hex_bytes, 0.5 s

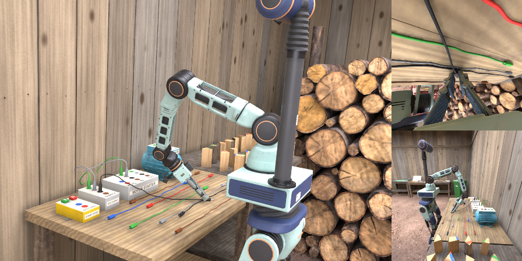R 75 620 1692, 69 72 10, -14 0 99, 13. Base. Camera 646, 1 19 98, 100 -6 0

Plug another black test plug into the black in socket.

6FD8056DF813850814F4C800800800
